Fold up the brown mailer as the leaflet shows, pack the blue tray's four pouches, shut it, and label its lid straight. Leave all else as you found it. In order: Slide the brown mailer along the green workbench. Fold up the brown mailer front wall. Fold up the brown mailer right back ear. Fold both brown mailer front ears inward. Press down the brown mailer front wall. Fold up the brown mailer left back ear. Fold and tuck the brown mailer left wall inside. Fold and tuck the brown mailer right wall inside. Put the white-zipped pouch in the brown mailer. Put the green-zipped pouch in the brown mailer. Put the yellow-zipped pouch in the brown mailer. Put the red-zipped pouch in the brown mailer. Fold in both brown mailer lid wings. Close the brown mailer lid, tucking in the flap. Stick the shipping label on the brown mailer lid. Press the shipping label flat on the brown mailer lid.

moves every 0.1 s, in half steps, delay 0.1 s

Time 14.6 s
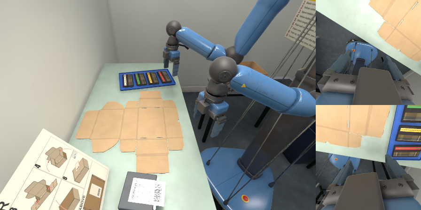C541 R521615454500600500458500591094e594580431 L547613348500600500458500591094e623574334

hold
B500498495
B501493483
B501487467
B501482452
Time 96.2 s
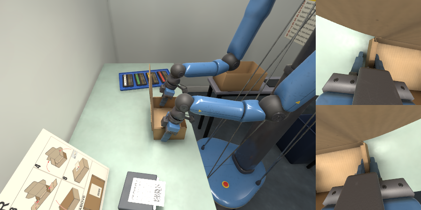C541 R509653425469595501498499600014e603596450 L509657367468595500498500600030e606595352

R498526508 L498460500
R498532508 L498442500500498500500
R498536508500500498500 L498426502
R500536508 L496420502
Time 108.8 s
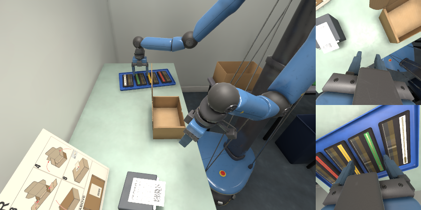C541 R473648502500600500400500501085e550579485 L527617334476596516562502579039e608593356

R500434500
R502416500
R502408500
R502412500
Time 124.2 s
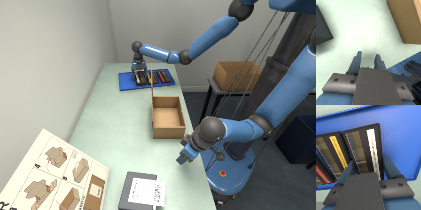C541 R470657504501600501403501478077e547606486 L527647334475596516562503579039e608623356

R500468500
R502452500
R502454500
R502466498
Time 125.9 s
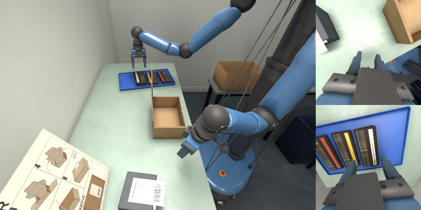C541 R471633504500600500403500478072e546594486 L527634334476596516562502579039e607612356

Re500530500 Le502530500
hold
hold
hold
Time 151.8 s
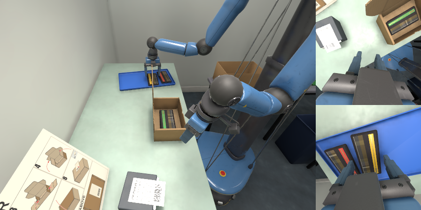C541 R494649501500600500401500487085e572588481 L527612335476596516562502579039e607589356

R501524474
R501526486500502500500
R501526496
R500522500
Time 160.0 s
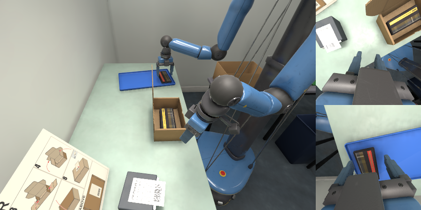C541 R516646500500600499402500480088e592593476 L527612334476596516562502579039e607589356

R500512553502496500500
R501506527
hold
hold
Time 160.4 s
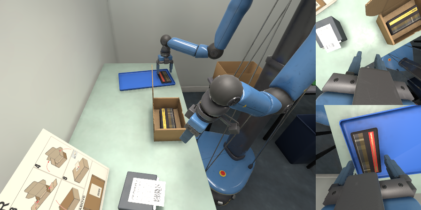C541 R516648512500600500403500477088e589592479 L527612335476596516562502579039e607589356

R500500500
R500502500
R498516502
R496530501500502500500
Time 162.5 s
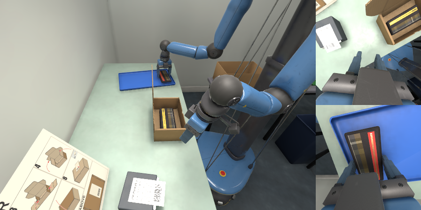C541 R516656512500600500402500478077e588592480 L527612335476596516562502579039e607589356

R502448490
R501456464500502500500
R499466433500504500500
R500474406500506500500
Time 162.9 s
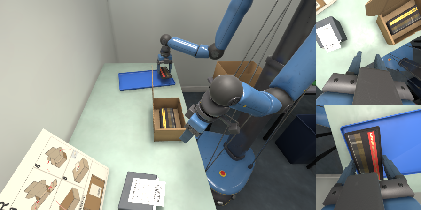C541 R516646507500600501402500479077e590593478 L527612335476596516562503579039e607589356

R500480388498506500500
R501480382498506500500
R502480380498508500500
R500482380498508500500
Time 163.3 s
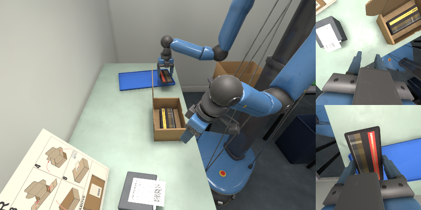C541 R516641482500600501401500484077e594593474 L527612334476596516562502579039e607589356

R499482382498506500500
R499482382498506500500
R500484380498506500500
R500488380498506500500
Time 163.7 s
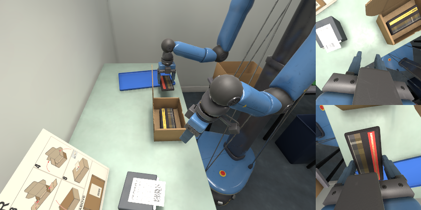C541 R516637456500600501401500489077e594593471 L527612335476596516562503579039e607589356

R500490380498506500500
R500492380498504500500
R500494378498504500500
R498496377498504500500
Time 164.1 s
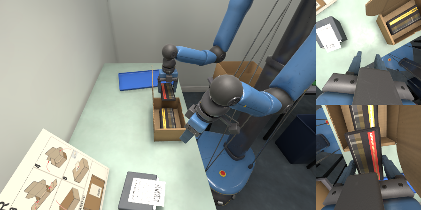C541 R516635429500600501400500493077e587592465 L527612334476596516562503579039e607589356

R498498379
R498500387500502502500
R500500400500504502500
R499498424
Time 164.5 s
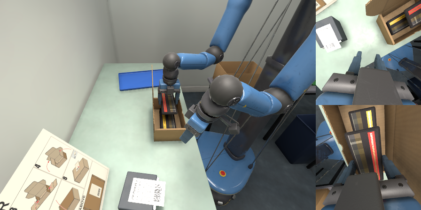C541 R516635403500600501400500495077e579588453 L527612334476596516562502579039e607589356

R500498451
R499498475498500500500
hold
hold
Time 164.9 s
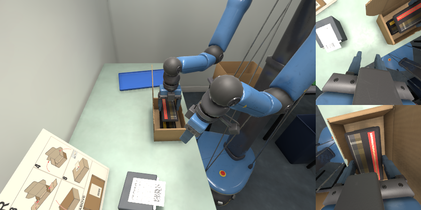C541 R516634394500600500400500496077e575585447 L527612334476596516562502579039e607589356

hold
R502518500
R502538500
R500548500
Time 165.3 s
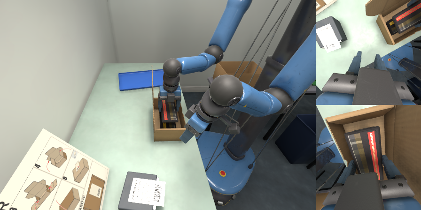C541 R516637394500600500400500496077e575585447 L527612334476596516562502579039e607589356

R498550500
R500542500
R500528500500500500511
R502512500
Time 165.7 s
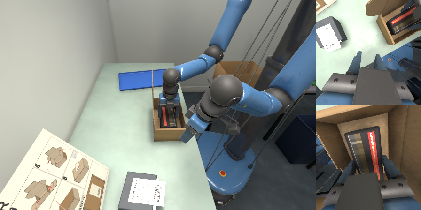C541 R516647394500600500400500496077e576585447 L527612334476596516562502579039e607589356

R500502500
hold
hold
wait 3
R502496500 L500498502500502500500
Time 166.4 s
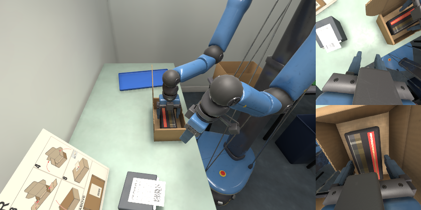C541 R516648394500600500400500496088e575585447 L527612334476596516562502579039e607589356

R502482500 L491496513497518504500
R500466502 L483494525492538509500
R499444506498502502500 L471490541489558514500
R501428516494502501489 L459484553489574516500
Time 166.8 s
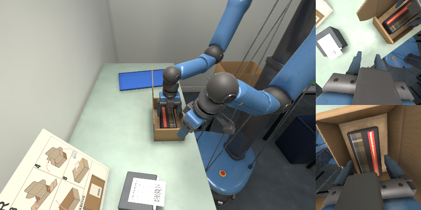C541 R516643394500600500400500496088e576586447 L524611338475595518576508564039e606589357

R500430543485506501500 L445480552491572513500
R499438567477510504478 L432480544495560507500
R499444586471510504500 L424480532500546500500
R498450593467512504468 L425480520505532497500
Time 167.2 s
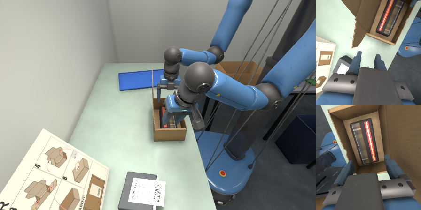C541 R516627405497599486400497502080e580589455 L511607349478594525597517518039e596585357

R497452595467512504500 L438482512505520497500
R497450595467512504486 L458488508503514496500
R495450595464512505500 L481494502
R488452589464508505496 L496496499
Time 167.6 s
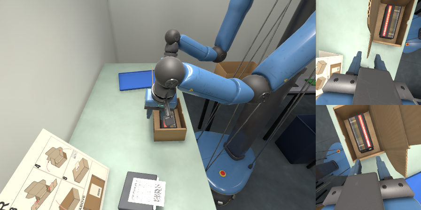C541 R515616426491592461401496512045e590593468 L498604352486594530599514503039e581575354

R469462571464498507500
R447474549463488511500
R433486527465480511500
R428494512469476512500
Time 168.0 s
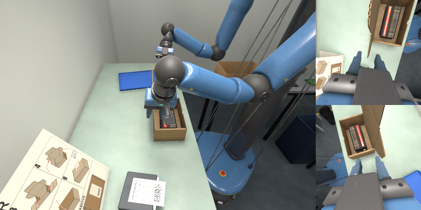C541 R507609440488576436401493509041e589593473 L499604351485594530599514504039e580575354

R440498506475478511500
R460498504484486509500
R481496502493494505500
hold
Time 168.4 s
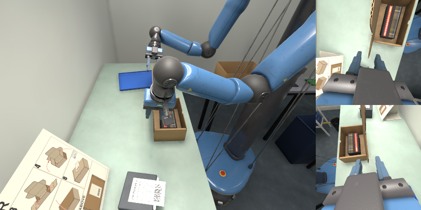C541 R495608441493564423401486497041e577590476 L498604351486594530599514504039e580575354

R502498498500500500500
hold
R500502498500500498493 L500502502500500500495
R500510490501500494500 L499512504501502496500
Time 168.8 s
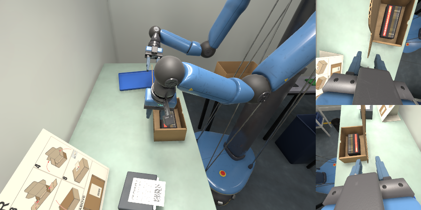C541 R495608441494563423401486496041e576589476 L499604351485594530599514504039e580575354

R502516482502502492485 L499522506500502490487
R503520476500502490500 L498530510500502488500
R503522474501502486485 L500532512500502488483
R501520474501502486500 L500530510500502488500
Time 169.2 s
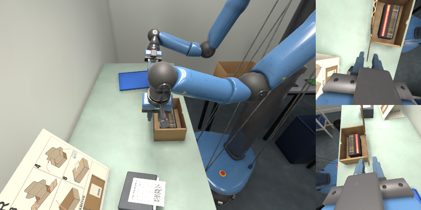C541 R495612437498564423400493497021e575589475 L498610353493595531600507502021e578573354

R500516478500502490480 L498526508500502490480
R500510488 L501514504
R500502498500502498500 L502502500500500498500
hold
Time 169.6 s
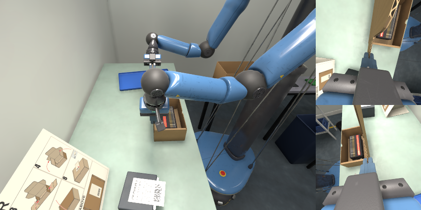C541 R495615433501564423400500498002e574589474 L498614354499595531600501501002e575571355

hold
hold
R502500500500502500500 L500500502500498500500
R506502499500516500500 L506500501500484500500
R513502498500530500500 L512500502500470500500
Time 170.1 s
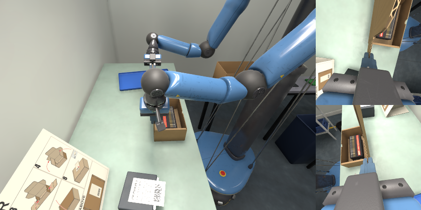C541 R496615433500564423400500499002e574589474 L498614354499595531600500502002e575571355

R521502496500542500500 L517500505500458500500
R524502493500550500500 L521500506500450500500
R527502489500556500500 L523500509500444500500
R527502485500560500500 L522500513500440500500
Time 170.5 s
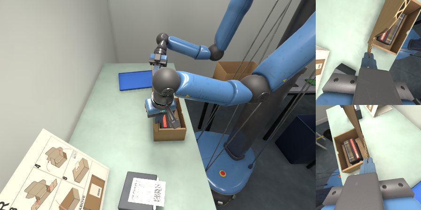C541 R499615433478564427404500529002e591593473 L502614355490595529595500532002e583577356

R524502482500560500500 L519500516500436500500
R522504480500560498500 L518500520500436498500
R521504478500558498500 L516500522500440498500
R519504477500556498500 L514500521500440500500
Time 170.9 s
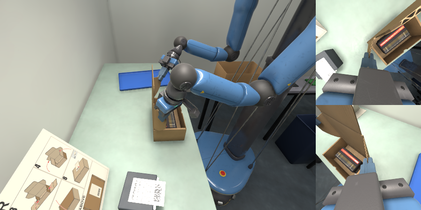C541 R504615430447565445428499570002e613593474 L506614358477595522570500572002e594584361

R515504476498554498500 L510500522500442498500
R513504476498552500500 L508500522500444498500
R509504475500550500500 L506500522500446498500
R505504475500548498500 L504500521500448498500
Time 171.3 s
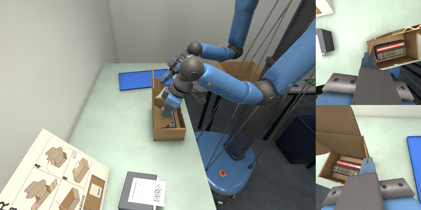C541 R508615425428564473464500593002e618593480 L509614363470595509531500595002e601588365

R505504476500544502500 L502502519500452500500
R508508481499540506500 L505504517501458504500
R515512489497528514500 L514506513502472511500
R521516496498510522500 L523512507500488520500
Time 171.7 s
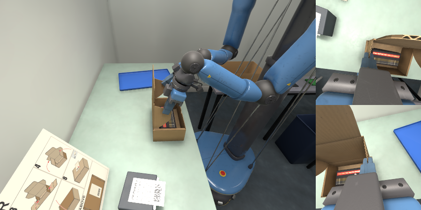C541 R509615420422562499499500600002e609594478 L510614367466594498494500600002e604589369

R524520501499502526500 L528514502499498524500
R524520503499500526500 L528516502499500526500
R522522502499500526500 L524518503498500528500
R520524502498502528500 L520518502500500529500
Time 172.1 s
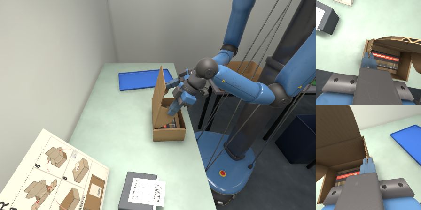C541 R514618420411545502503501600002e612593484 L515617368449586495489499599002e621593369

R518522500499500526500 L518518500501500527500
R516518501500500522500 L516514499500500522500
R510512500500500512500 L512508500499500514500
R504506501499502504500
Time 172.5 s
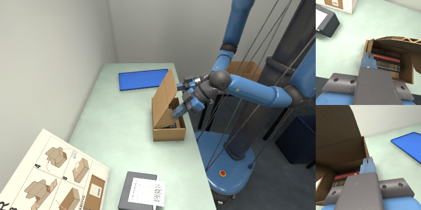C541 R518622420403526501502503600002e613592488 L519621368432573495489497599002e638594369

R500504500500502500500
hold
hold
L500498500500500500523
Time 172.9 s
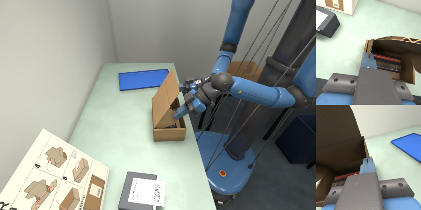C541 R519623420403524501502503600002e612592488 L520622368431572495490497599002e640594369

hold
hold
hold
hold
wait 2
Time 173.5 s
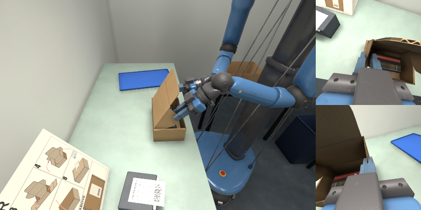C541 R519623420403524501502503600002e612592488 L520621368431572495490497599025e639594369

hold
L502498500
L512488500
L521472496496506499504
L517456485489522496500
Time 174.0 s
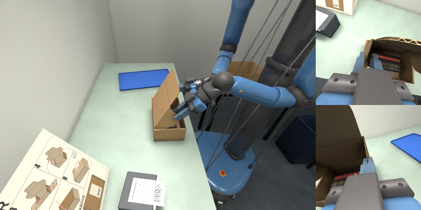C541 R519623420403524501502503600002e612592488 L521620368431572495490497599025e640594369

L507446473479538492513
L489440461472556488500
L474438458466568487508
L465436469463578493500
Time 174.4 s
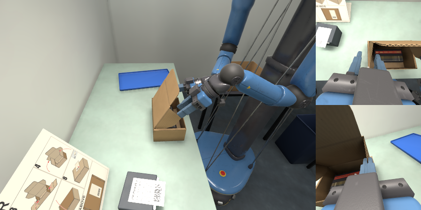C541 R519623420403524501502503600002e612592488 L523609363434575503518512598038e635594369

L462438484464584499508
L459438500467586504500
L458442514470584506504
L466454538476572505500
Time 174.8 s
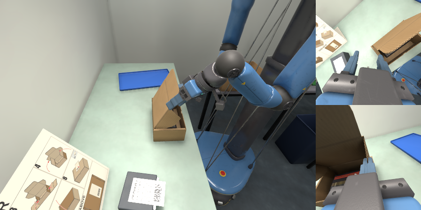C541 R519623420403524502502503600002e612592488 L515595359443580521571534562054e613591363

L476468558483554503500
L487484573492530500500
L498498579498512498500
L505506576501504496500
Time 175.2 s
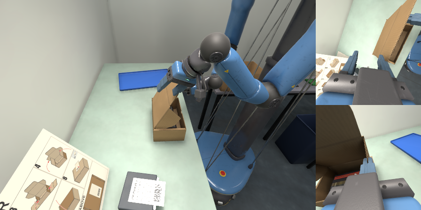C541 R519623420403524502502503600002e612592488 L509587370453582532588542523058e600587363

L508508571501500496500
L512512562501502494500
L518516555502504492500
L521524547500502492500
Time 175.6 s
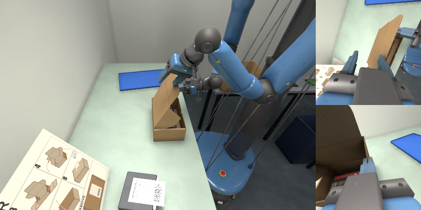C541 R519623420403524501502503600002e612592488 L511589386456584533590539521058e601588368

L524530545501502494500
R500498500 L524538544501502494500
L518544542501502494500
L511552537501502494500
